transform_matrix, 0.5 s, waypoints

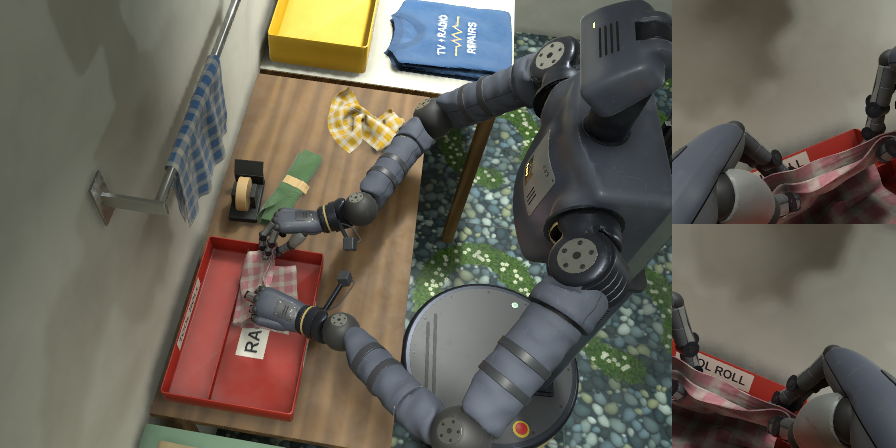R 625 66 876, 52 35 -78, 84 -4 54, 0, tips 14 38 125, 24 51 126, 7 52 127, -10 43 56, -22 42 51. L 629 172 868, 49 -39 -78, -84 4 -55, 0, tips 15 -38 126, 25 -50 126, 7 -53 127, -10 -43 55, -22 -42 51. Base. Camera 444 766 2099, 3 -54 -84, -99 -11 3
right matrix: -0.162 0.838 0.522 0.625 0.936 -0.038 0.351 0.066 0.314 0.545 -0.778 0.876; gripper: 0.000; thumb: 0.014 0.038 0.125; index: 0.024 0.051 0.126; middle: 0.007 0.052 0.127; ring: -0.010 0.043 0.056; little: -0.022 0.042 0.051
left matrix: -0.244 -0.837 0.490 0.629 -0.918 0.036 -0.395 0.172 0.312 -0.546 -0.777 0.868; gripper: 0.000; thumb: 0.015 -0.038 0.126; index: 0.025 -0.050 0.126; middle: 0.007 -0.053 0.127; ring: -0.010 -0.043 0.055; little: -0.022 -0.042 0.051
base: 0.000 0.000 0.000

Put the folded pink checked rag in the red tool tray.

right matrix: -0.151 0.864 0.480 0.617 0.935 -0.033 0.354 0.066 0.322 0.502 -0.803 0.866; thumb: 0.016 0.054 0.120; index: 0.022 0.043 0.123; middle: 0.006 0.044 0.122; ring: -0.010 0.043 0.055; little: -0.021 0.042 0.051
left matrix: -0.229 -0.862 0.453 0.620 -0.919 0.038 -0.392 0.173 0.321 -0.506 -0.801 0.860; thumb: 0.016 -0.054 0.120; index: 0.022 -0.043 0.123; middle: 0.006 -0.044 0.123; little: -0.021 -0.042 0.051
